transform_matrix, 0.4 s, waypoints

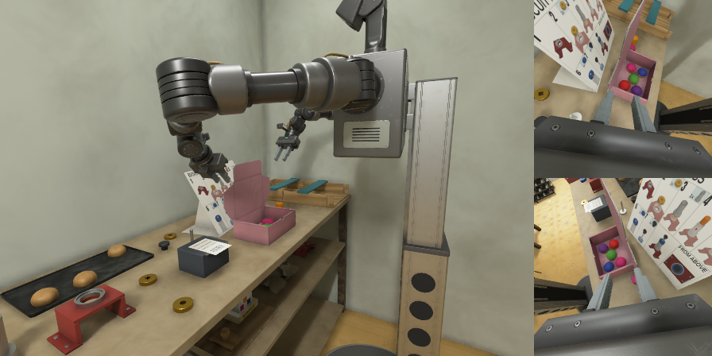R 487 -238 289, 14 67 -72, 97 -24 -4, 39. L 512 199 266, 6 -74 -67, -99 -12 4, 32. Base. Camera -63 961 440, 46 -87 -18, -89 -46 -3
right matrix: 0.196 0.971 0.139 0.487 0.699 -0.238 0.675 -0.238 0.688 -0.035 -0.725 0.289; gripper: 0.039
left matrix: 0.110 -0.992 0.056 0.512 -0.663 -0.115 -0.740 0.199 0.741 0.045 -0.670 0.266; gripper: 0.032
base: 0.000 0.000 0.000

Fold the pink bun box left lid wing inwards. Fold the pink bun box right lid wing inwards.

right matrix: 0.051 0.996 0.073 0.522 0.510 -0.089 0.856 -0.225 0.859 -0.006 -0.513 0.224; gripper: 0.030
left matrix: -0.030 -0.998 -0.055 0.551 -0.477 0.062 -0.877 0.166 0.878 -0.001 -0.478 0.213
